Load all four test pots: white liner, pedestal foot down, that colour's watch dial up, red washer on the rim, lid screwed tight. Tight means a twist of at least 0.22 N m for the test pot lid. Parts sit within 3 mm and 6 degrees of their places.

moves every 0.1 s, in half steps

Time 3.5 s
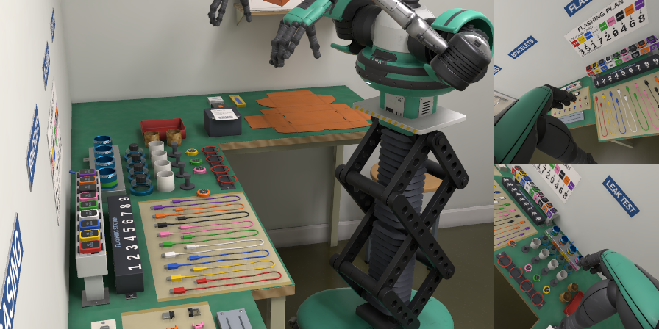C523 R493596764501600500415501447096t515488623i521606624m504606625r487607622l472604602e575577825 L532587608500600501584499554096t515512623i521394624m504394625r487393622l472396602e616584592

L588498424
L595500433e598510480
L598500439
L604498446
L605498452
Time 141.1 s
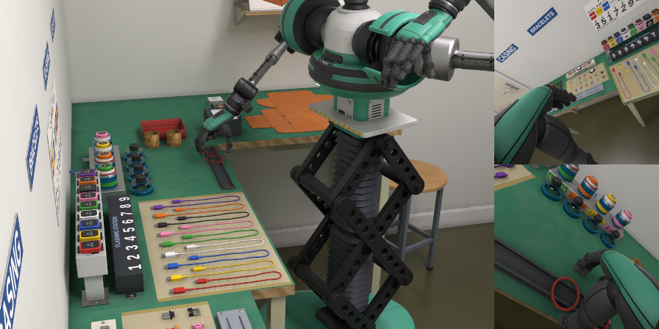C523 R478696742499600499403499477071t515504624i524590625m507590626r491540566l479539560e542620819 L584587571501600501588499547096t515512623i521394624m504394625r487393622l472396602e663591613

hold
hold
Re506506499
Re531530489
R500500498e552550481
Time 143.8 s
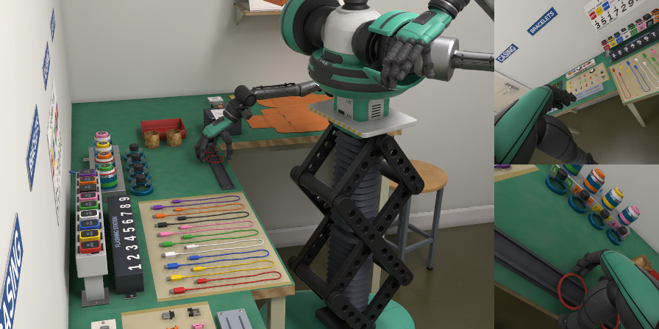C523 R478702742500600500403500477069t515505624i524589625m507589626r491540566l479539560e575650790 L584587571501600501588499547096t515512623i521394624m504394625r487393622l472396602e663591613

Rt500505500i500495500m500495500
Rt500501500i500499500m500499500
Rt500510500i500495500m499495499r500501499l500500499
Rt501523497i499488499m499488497r500500497l500500497
Rt502534493i499483498m499483496l501500497
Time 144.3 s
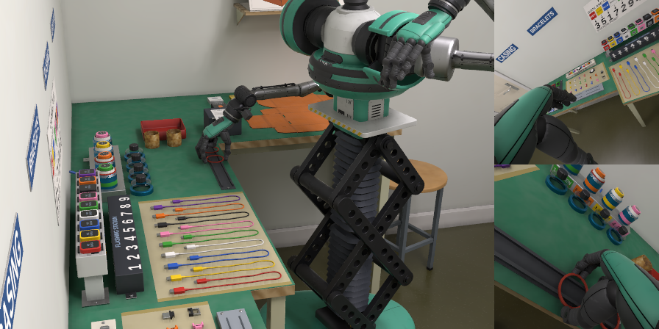C523 R478702742500600500403500477053t515514624i524582625m506582625r491540565l479539559e575650790 L584587571501600501588499547096t515512623i521394624m504394625r487393622l472396602e663591613

R500496500t501522496i499488499m500489498r500500497l501501497
R500478500t500509498i500492499m500493500r500500497l501501497
R494456499t500497501i500498500m500499501
R476436496t499485503i501505501m500505502r499500502l500500502
R455422490t499480503i501512501m501511502r500499503
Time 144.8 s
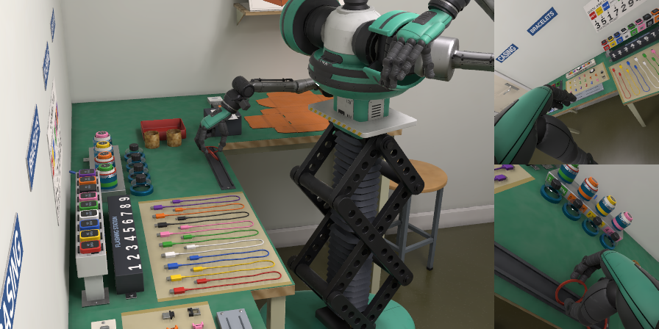C523 R475692742500600500403500477036t515522624i523574625m506574625r490540562l479540556e573650791 L584587571501600501588499547096t515512623i521394624m504394625r487393622l472396602e663591613

R449436487i501511501m501510501
R467468493t500492500r500500502l500500502
hold
hold
Rr500501501
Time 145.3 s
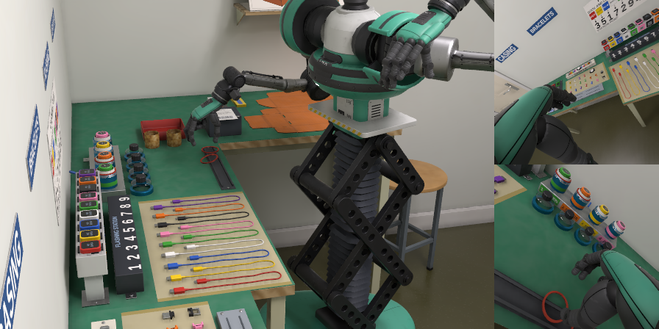C523 R470686740501600500403501477056t515511624i524582626m507582625r490540565l479539559e563653791 L584587571501600501588499547096t515512623i521394624m504394625r487393622l472396602e663591613

hold
hold
hold
hold
R500498500
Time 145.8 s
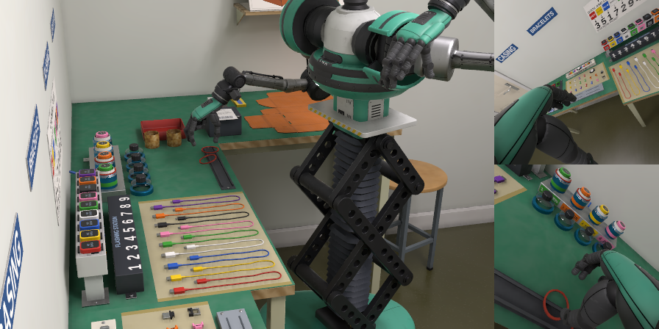C523 R470686740501600500403501477056t515511624i524582626m507582625r490540566l479539559e564653791 L584587571501600501588499547096t515512623i521394624m504394625r487393622l472396602e663591613

hold
Rt500499500i499501500m499499500
Rt500494501i498507501m499490497
Rt500486501i495515500m498471480
Rt500481499i494519498m500465461
Rt500483498i493516497m501474459
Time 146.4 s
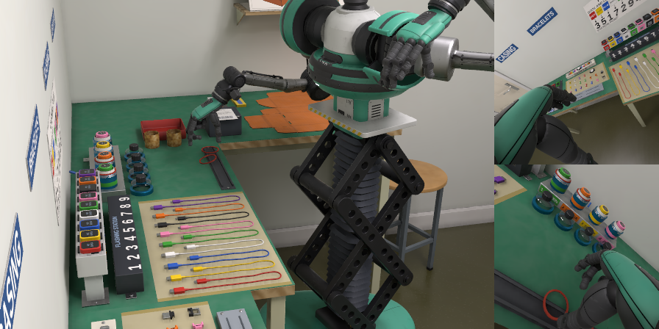C523 R470686740500600500403501477062t515498625i520597626m505553605r490540566l479539559e563653791 L584587571501600501588499547096t515512623i521394624m504394625r487393622l472396602e663591613

hold
Ri498503499
Rm500500494
hold
R504506504500498500500t500509501i500495501
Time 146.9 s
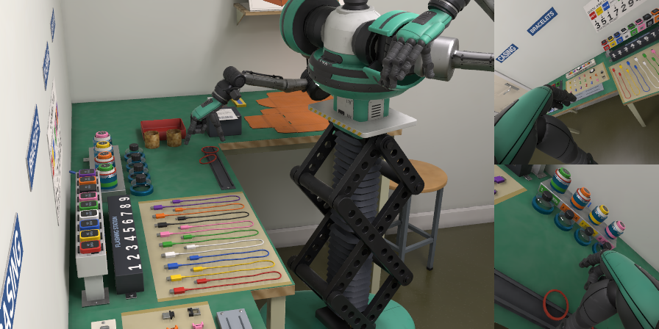C523 R470686740500600500403501477071t515488623i515606624m506543576r490540566l479539559e564653791 L584587571501600501588499547096t515512623i521394624m504394625r487393622l472396602e663591613

R511516509500494500500t500515502i500489502m500500499
R519524516500486500500t500515499i500485500
R520530518500474500500t500511494i500486494
R518530518500466500500t500511487i500488488
R519530516500462500500t501510484i501488484
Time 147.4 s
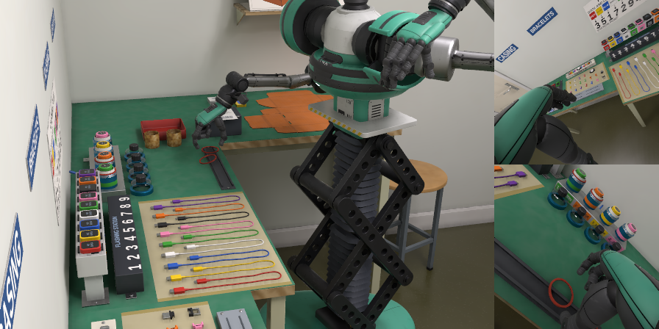C523 R474692744501600501408501460040t515509619i515585619m506543575r490540566l479539559e568647797 L584587571501600501588499547096t515512623i521394624m504394625r487393622l472396602e663591613

R517530516500466500500t501509488i501490489
R517530516498472500500t501511493i501490494
R513522513498480502500t501511498i501491499
R507512507t501511500i501488500
R504504502500498500500t501508500i501495500
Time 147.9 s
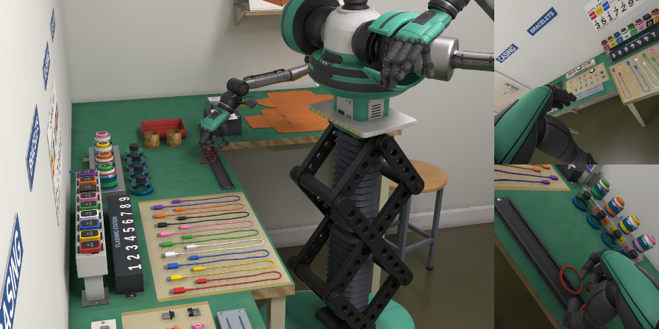C523 R477698747500600500419500441016t517525607i517568608m506543575r490540566l479539559e568640805 L584587571501600501588499547096t515512623i521394624m504394625r487393622l472396602e663591613

Ri501495500
Rt500503500
Rt499496499i500495498m500500499
Rt501506496i502488494m500500497r500500498l500500498
Rt501502500i500499500m500501500r499500500l500500501
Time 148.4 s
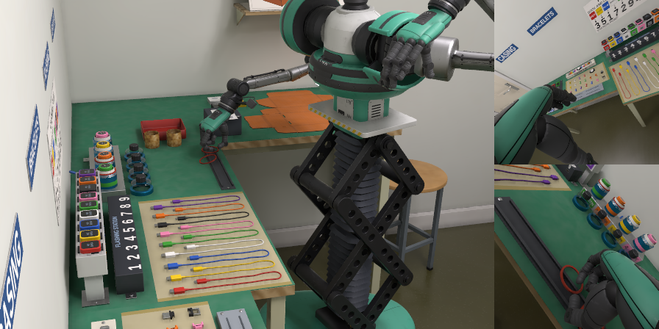C523 R477698747500600500419500441007t517529606i518560606m506543573r490540565l479540559e568640805 L584587571501600501588499547096t515512623i521394624m504394625r487393622l472396602e663591613

R500504498t501505498i501497499m500501500r500500499l500499500
R500512498t500499502i499506503m500500502r500500501l500500501
R500516498r500500501
R500518500
R500518500
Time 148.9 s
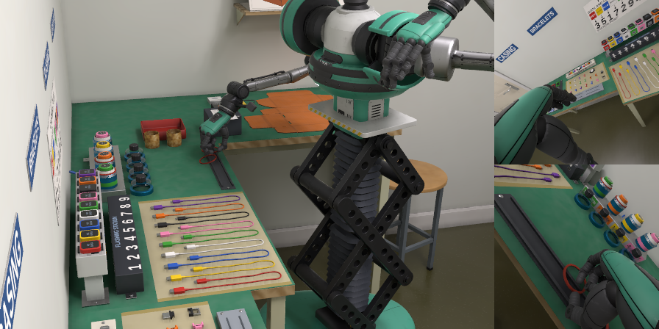C523 R477701747500600500419500442006t518532606i518562608m506543574r490540566l479539559e568640804 L584587571501600501588499547096t515512623i521394624m504394625r487393622l472396602e663591613

R500520500
R500514500
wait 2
R500500500
hold
Rt500505500i500495500
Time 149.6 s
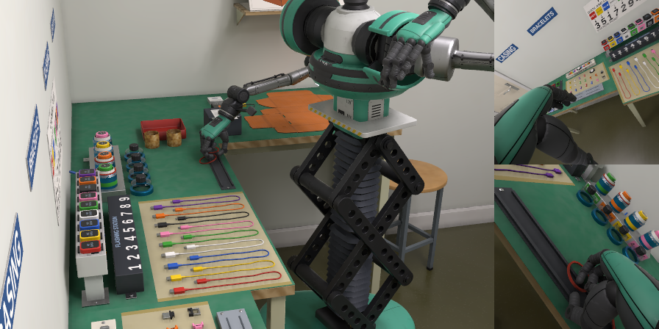C523 R477704747500600500419500442006t518532607i518562608m506543574r490540566l479539559e568641803 L584587571501600501588499547096t515512623i521394624m504394625r487393622l472396602e663591613

hold
hold
Ri501495500
Ri501495500
Rt500501500i501495500
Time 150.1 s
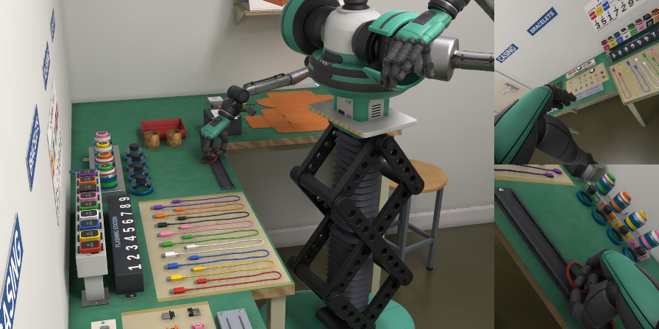C523 R477704747500600500419500442000t518537607i519554608m506543574r490540566l479539559e568641803 L584587571501600501588499547096t515512623i521394624m504394625r487393622l472396602e663591613

Rt500502500i500496500
Rt500500499i500499500
Rt500501498i500498498m500500499r500500499
Rt500503497i501496497m500500497r500500497l500500497
R500496500l501500497
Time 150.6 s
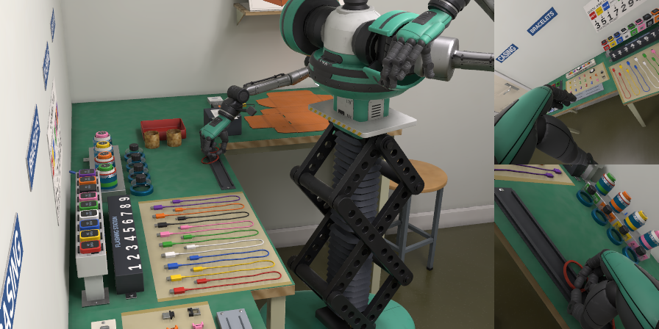C523 R477704747500600500419500442000t518537606i519552607m506543573r490540565l478539559e568641803 L584587571501600501588499547096t515512623i521394624m504394625r487393622l472396602e663591613

R500488500m500500497r500500497
R510480501i500497499m500500497r500500497l501501498
R528472505m500500497l500500498
R532476505m500500497r500500497l500500498
R520488504t501503500m500500497l500500498
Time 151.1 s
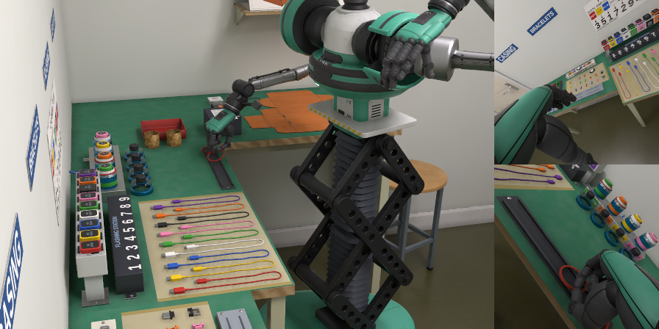C523 R482699747500600500419500442000t517538605i519551607m506543568r490540560l479540554e572638804 L584587571501600501588499547096t515512623i521394624m504394625r487393622l472396602e663591613

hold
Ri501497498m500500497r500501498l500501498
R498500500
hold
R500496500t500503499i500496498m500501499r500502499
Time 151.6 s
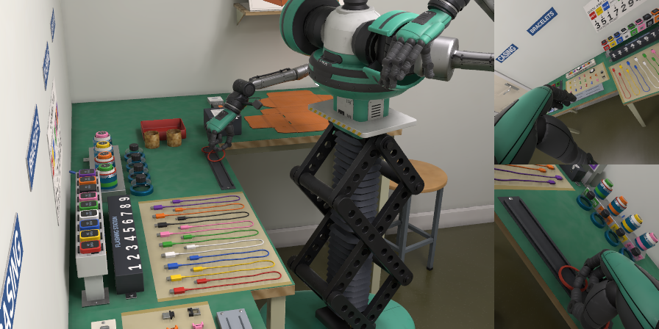C523 R482699747500600500419500442000t518538606i520551608m506544565r490541558l478541552e573637804 L584587571501600501588499547096t515512623i521394624m504394625r487393622l472396602e663591613

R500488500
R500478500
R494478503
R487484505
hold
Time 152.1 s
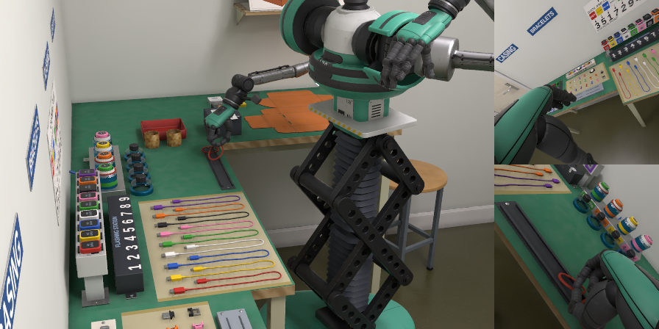C523 R481695748500600500419500441000t517538606i519551608m506544564r490543557l478541552e572637806 L584587571501600501588499547096t515512623i521394624m504394625r487393622l472396602e663591613

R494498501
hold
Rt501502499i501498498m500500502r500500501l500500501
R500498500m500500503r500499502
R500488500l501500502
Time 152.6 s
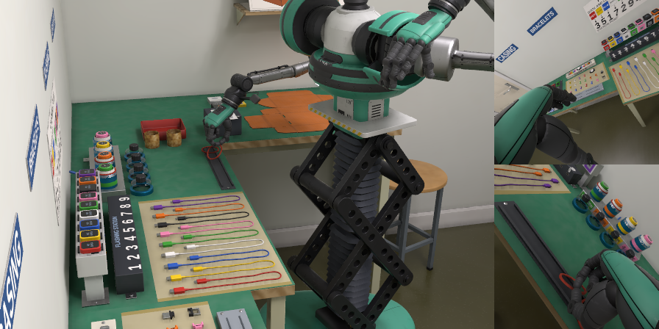C523 R480694748500600500419500442000t518538606i520551608m506544566r490542559l478541553e571637806 L584587571501600501588499547096t515512623i521394624m504394625r487393622l472396602e663591613

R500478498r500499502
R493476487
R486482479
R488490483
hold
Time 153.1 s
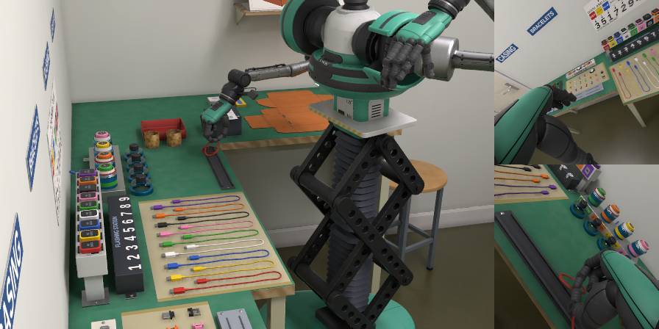C523 R479690745500600500419500441000t518538606i520551608m506544567r490541560l479541554e568638806 L584587571501600501588499547096t515512623i521394624m504394625r487393622l472396602e663591613

hold
R500500500
hold
R498508498
R498518498
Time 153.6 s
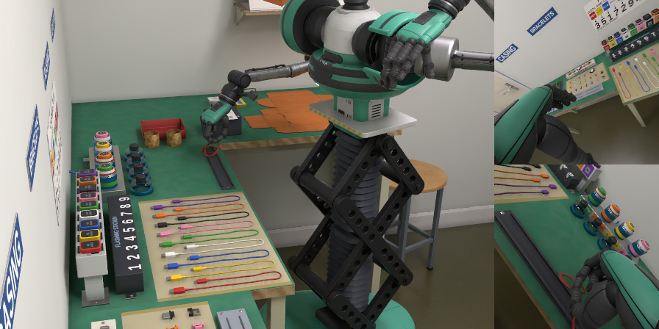C523 R478691745500600500419500442000t518538606i520551608m506544567r490541560l479541554e568638806 L584587571501600501588499547096t515512623i521394624m504394625r487393622l472396602e663591613

R500522500
R506520503
R509518507
R511516509
R511516509
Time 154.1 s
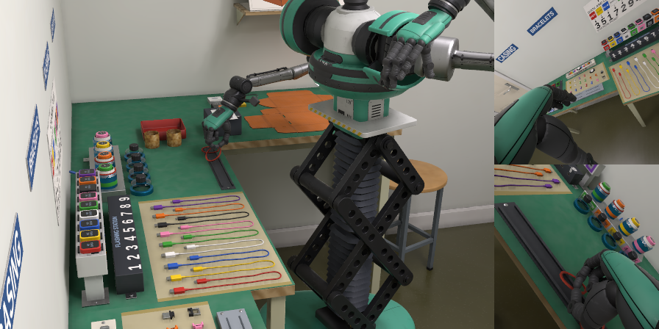C523 R480696746500600500419500442000t518538606i520551608m506544567r490541560l479541554e570638805 L584587571501600501588499547096t515512623i521394624m504394625r487393622l472396602e663591613

R511518507
R509520507
R509520507
R508520505
R506522503
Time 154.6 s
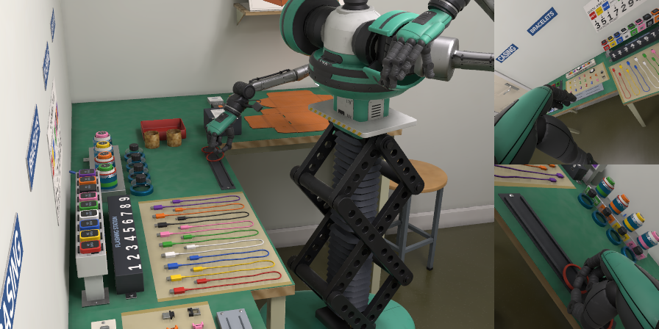C523 R482701748500600500419500441000t518538606i520551608m506544567r490541560l479541554e572638805 L584587571501600501588499547096t515512623i521394624m504394625r487393622l472396602e663591613

R504522502
R502520502
R500512500
hold
hold
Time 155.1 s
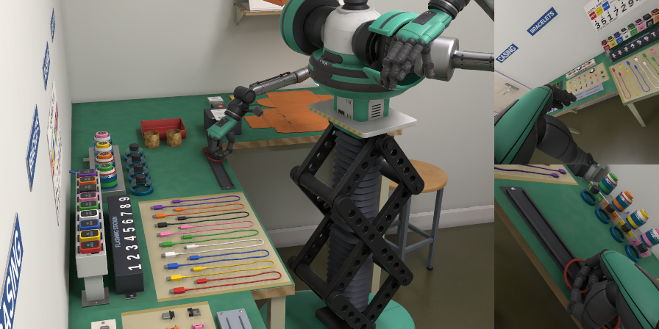C523 R483705748500600500419500442000t518537607i520551607m506544567r490541560l479541554e573638804 L584587571501600501588499547096t515512623i521394624m504394625r487393622l472396602e663591613

hold
Rt501501499i500499499
Rt500499500i500499500
Ri500501500
Rt500498500i500502500
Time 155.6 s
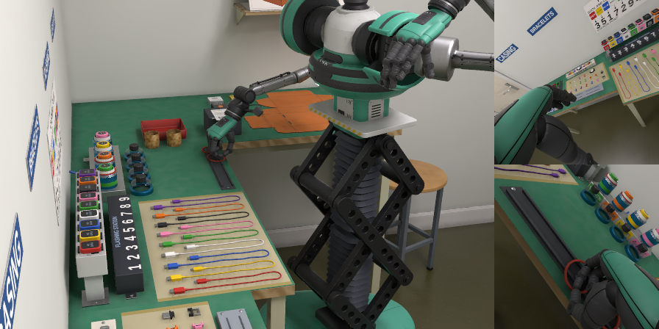C523 R483705748500600500419500442000t518537606i520551607m506544567r490541560l479541554e573638804 L584587571501600501588499547096t515512623i521394624m504394625r487393622l472396602e663591613

Rt500497500i500503500
Rt500497500i500504500
R500492500t500492501i499512500m500499503r500500502l500500502
R500484500t500495501i498513501m500499505r500499503
R500472500t500498500i498508501m500500505r500498503l500500503
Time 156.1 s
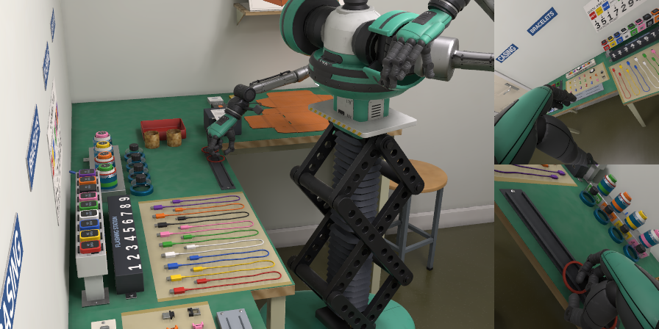C523 R483703748500600500419500442008t518530607i519563607m506543570r491541562l479541556e573638804 L584587571501600501588499547096t515512623i521394624m504394625r487393622l472396602e663591613

R500466500i499501500m500500504r500499503
R500462502
R500464500m500500502l500499501
R500476500i500499500r500500502
Rl500499501
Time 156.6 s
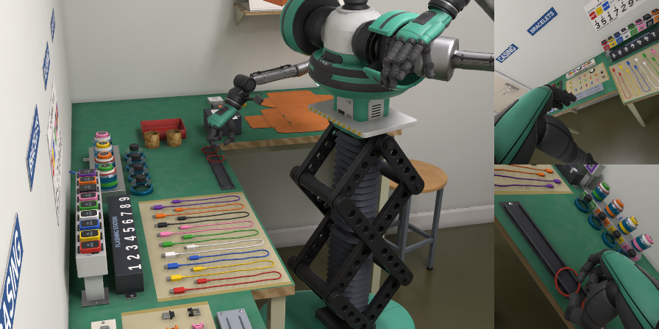C523 R483695748500600500419500442008t518530607i518564607m506544574r491540566l479540558e573636806 L584587571501600501588499547096t515512623i521394624m504394625r487393622l472396602e663591613

hold
Rl500499501
Ri500500501
Rt500497504i499504506m499500504
Rt500486514i499517515m499502520
Rt501470517i501531516m498522542
Rt500466512i503534509m498555544
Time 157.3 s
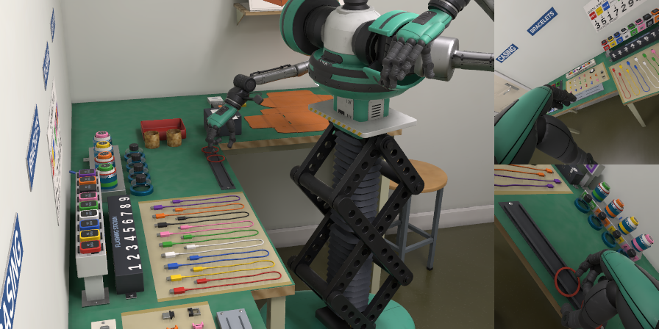C523 R483695748500600500419500441047t518510623i517589625m505553608r491540566l478539559e573635806 L584587571501600501588499547096t515512623i521394624m504394625r487393622l472396602e663591613

Rt497472503i506524501m501554528
Ri506510499m502540509
Rt498493498i504503499m502518500
hold
Rt500499500i500501500
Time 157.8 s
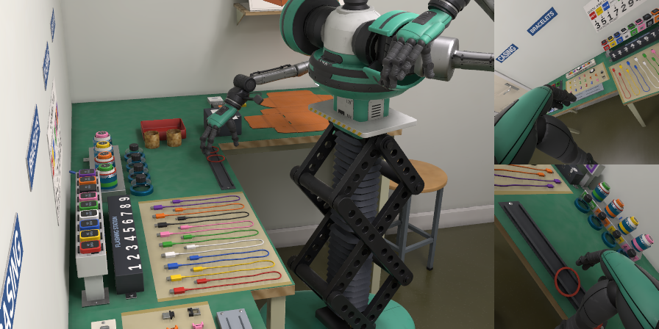C523 R483695748500600500419500441096t515488623i524605624m506606625r491540566l478539559e573635806 L584587571501600501588499547096t515512623i521394624m504394625r487393622l472396602e663591613

hold
hold
hold
R484502482500504498500t500501500i500499500m500498500
R469506467500508498500t500506501i500493501m500493500
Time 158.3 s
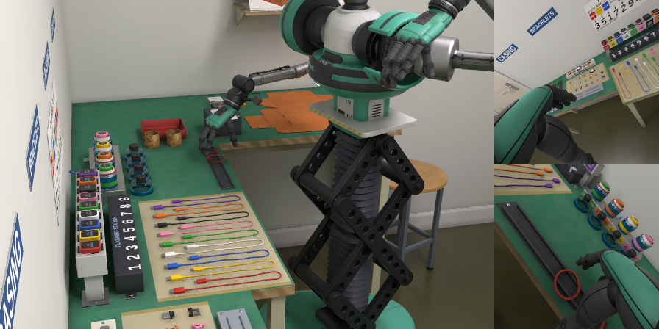C523 R481695746501600500418500443096t515489623i524605624m506606625r491540566l478539559e572637805 L584587571501600501588499547096t515512623i521394624m504394625r487393622l472396602e663591613

R473504471500508500500t500511501i500488501m500487500
Rt500514501i500486501m500487500
Rt499506500i500495500m500494500
Rt499505500i500496500m500495500
R502504500t500505500r499501499
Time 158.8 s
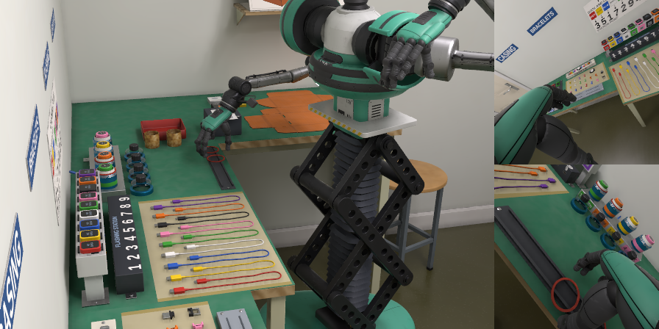C523 R478696743500600500416500445076t515501624i524592625m506592625r491540566l478539559e568641803 L584587571501600501588499547096t515512623i521394624m504394625r487393622l472396602e663591613

R502522500t500503500i501500500m500499500r499500500
R502540500t500501500i500499500m500499500
R502532500t500499500
hold
hold
hold
